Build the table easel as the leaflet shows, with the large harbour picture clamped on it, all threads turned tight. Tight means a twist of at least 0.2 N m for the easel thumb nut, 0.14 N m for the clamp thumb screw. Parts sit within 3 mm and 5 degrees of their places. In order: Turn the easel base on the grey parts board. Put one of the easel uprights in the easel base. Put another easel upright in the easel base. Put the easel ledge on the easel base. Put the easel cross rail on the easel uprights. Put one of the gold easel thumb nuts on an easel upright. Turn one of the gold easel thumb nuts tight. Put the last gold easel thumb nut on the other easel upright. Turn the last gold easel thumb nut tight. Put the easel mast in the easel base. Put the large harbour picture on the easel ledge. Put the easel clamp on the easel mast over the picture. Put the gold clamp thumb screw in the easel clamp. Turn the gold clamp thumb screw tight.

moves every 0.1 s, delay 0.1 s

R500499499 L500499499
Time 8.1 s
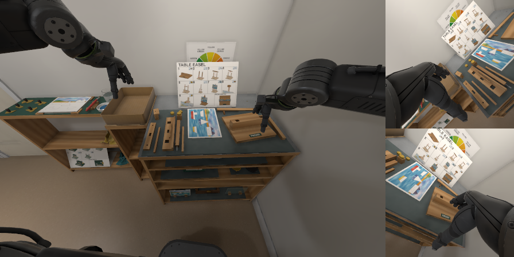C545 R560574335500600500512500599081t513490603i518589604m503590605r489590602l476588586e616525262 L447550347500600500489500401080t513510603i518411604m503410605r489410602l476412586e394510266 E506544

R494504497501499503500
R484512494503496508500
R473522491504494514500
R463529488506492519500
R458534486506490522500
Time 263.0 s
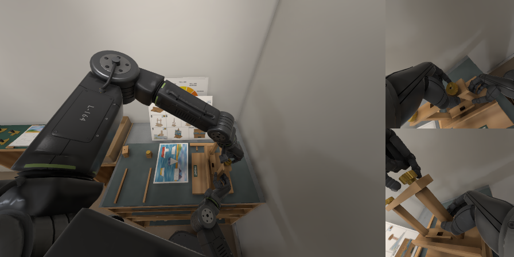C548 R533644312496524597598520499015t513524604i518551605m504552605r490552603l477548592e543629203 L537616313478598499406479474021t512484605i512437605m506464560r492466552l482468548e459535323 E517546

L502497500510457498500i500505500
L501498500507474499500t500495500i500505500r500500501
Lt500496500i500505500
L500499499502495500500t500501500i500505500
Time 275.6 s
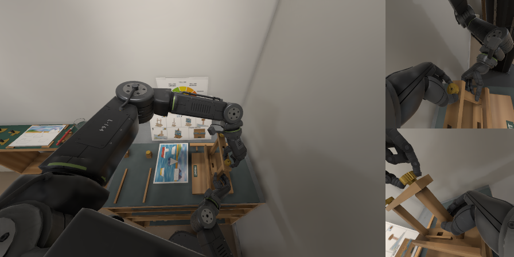C548 R532644311496524597598520499015t512524604i517551606m503552605r490552602l477548592e542629202 L537616313481598499440489579012t512477604i514443605m506462553r492465547l482465543e462554325 E517546

L499500499508462501500t501501500i499498500
L499500499512444500500t501502500i499498500
L499499499513435500500t501505500i499495500m500500501l500500501
L499498498513433499500t501506500i500495500m500501504r500500502l501502502
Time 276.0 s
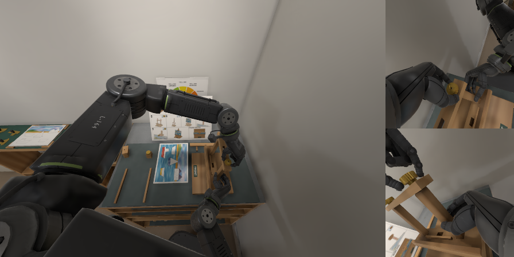C548 R533644312496524597598520499015t512524604i517551606m503552605r490552602l477548592e543629202 L537617313479598501411480541016t513480604i513440606m506462553r492466548l482465543e457547325 E517546

L500497497513434498500t500504500i500497500m500500505r500501505l501502503e506452491
L500498497513434498500m500500505l500501502
L501498497513433498500t500498500i500502500m500500506r500500505l500501505
L501498499512440498500t500494500i500506500l500500504
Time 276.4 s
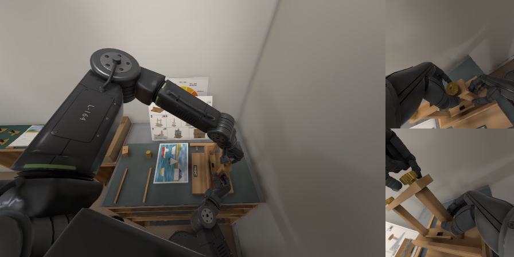C548 R533644312496524597598520499015t512524604i517551606m503552605r490552602l477548592e543629203 L537617313478598499407479471021t513484604i513437606m506463559r492467553l482467547e459534323 E517546

L502498500511452498500t500495500i500506500
L501498500508469498500t499496500i500507500
Lt499496500i500503499
Li500501499
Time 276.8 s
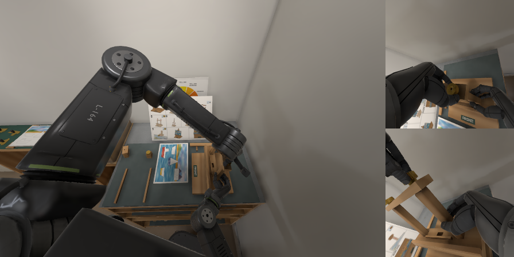C548 R532644312496524597598520499015t512524604i517551606m503552605r490552602l477548592e542629203 L537616313481598500427485433013t512479604i513443606m506463562r492466555l482467550e465534322 E517546

Lt501495499i501508498
Lt502487496i502517495m500500498r500500498l500500498
Lt503479493i504524492m500500497
Lt503479493r500500497l501500498
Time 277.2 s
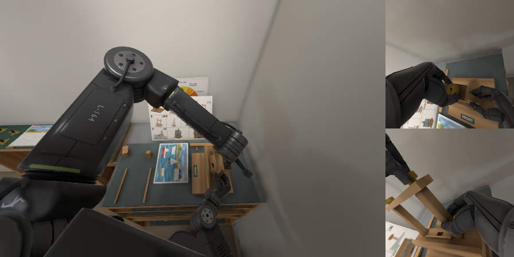C548 R533644312496524597598520499015t512524604i517551606m503552605r490552602l477548592e543629203 L537616313481598500428486432011t512477604i514445605m506463560r492466554l482467548e466534322 E517546

L500499498498510500500m500500497l501500498
L500499498495525500500r500500498
L500500498492538500500t505479493i499522491m500500497r500500498l500500498e479498502
L499500499491545500500i498522491r499500498l500500498
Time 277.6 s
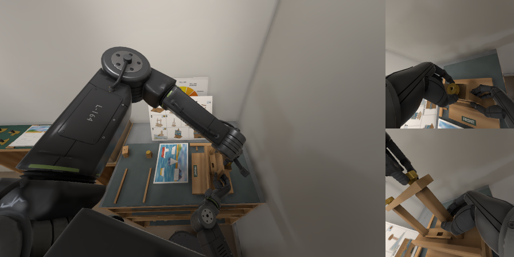C548 R533644311496524597598520499015t512524604i517551606m503552605r490552602l477548592e543629202 L537617313480598500417483447009t510477604i521447606m506463557r492466551l483467546e462534322 E517546

L499499499490547500500t507479493i495522491m500500497r499500498
L499499499490548499500t510479492i494522490r500500498l500500498
L500499500490548499500t510479492i498522490m500500498r500499498l500499498
L500499500490549498500
